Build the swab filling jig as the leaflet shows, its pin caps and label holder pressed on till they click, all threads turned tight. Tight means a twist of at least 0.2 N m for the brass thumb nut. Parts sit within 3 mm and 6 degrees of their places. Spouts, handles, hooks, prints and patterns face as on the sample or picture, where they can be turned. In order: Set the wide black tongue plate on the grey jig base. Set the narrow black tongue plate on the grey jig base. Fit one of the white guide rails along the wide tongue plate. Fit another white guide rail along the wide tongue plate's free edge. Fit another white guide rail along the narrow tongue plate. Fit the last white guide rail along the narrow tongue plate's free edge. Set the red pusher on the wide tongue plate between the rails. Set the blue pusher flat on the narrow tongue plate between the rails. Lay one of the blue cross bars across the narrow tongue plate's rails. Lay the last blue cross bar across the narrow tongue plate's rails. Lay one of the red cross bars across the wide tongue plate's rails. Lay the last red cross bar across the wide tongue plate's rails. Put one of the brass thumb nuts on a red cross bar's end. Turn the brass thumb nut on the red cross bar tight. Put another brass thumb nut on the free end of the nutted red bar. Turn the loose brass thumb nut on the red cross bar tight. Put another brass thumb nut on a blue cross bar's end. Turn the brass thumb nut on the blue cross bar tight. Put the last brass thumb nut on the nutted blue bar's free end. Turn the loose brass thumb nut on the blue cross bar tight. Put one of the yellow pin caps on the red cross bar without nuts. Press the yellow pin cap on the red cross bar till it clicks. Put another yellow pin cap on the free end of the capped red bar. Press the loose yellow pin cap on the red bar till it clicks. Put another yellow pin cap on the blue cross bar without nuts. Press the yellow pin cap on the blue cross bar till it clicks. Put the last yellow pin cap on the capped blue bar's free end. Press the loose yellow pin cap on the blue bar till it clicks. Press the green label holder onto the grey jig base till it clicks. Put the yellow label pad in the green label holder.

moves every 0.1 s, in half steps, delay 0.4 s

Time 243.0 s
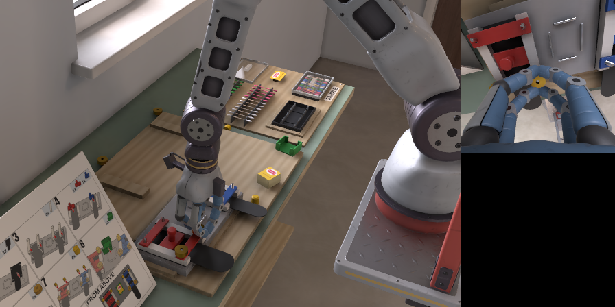C534 R492711485500600500567500574000t519498645i518505645m482505646r482496646e520557482

Rt499517490r500523486
Rt499511493i500484491m500484491r500516491
Rt499499498i500498498m500499498r500501498
Rt499491500i500508501m500509501r500490501
Rt499491501i500509502m500511502r500488502
R498498499i500508502m500512502r500487502
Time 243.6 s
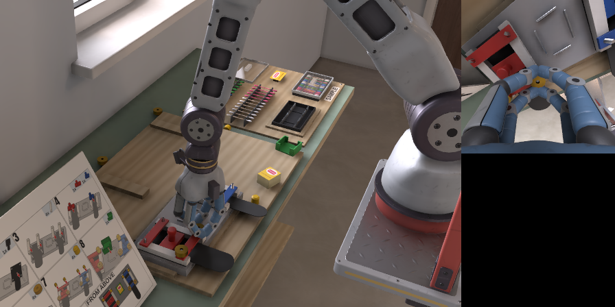C534 R492711485500600500581500559000t519496646i518505645m482504645r482497645e520557482

Rm500506501r500494501
Rm500502500r500499500
R500500500500494500500
R500498500500454500500m500499500
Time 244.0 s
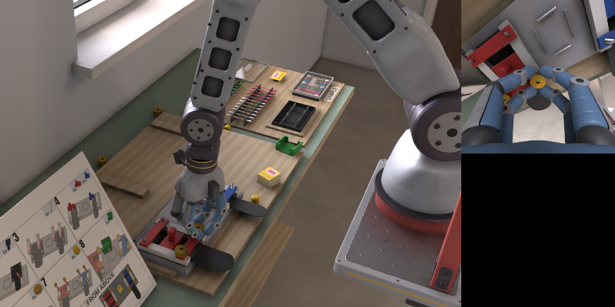C534 R492711485500600500581500559009t518487646i518512646m482511646r482488646e520557482

R500496500500412500500
R502494501500390500500
R502494501500384500500
R500496500500384500500
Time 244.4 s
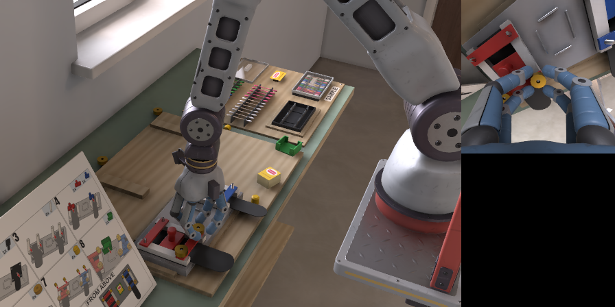C534 R492711485500600500578500562013t518485647i518514647m482515647r482485646e520557481

R500500500500384500500
R500500500500384500500
R500500500500390500500t500499500i500502500m500502500r500498500
R500500500500428500500t500497500i500504500m500504500r500496500
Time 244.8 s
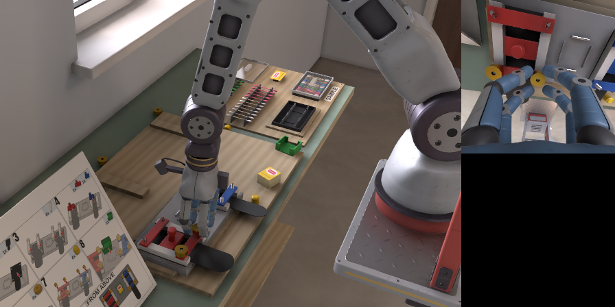C534 R492709485500600500512500599013t518485647i518514647m482514647r482486646e521556482

R500502500
Ri500502500
hold
R502494501500500500500t500496500i500504500m500504500r500496500
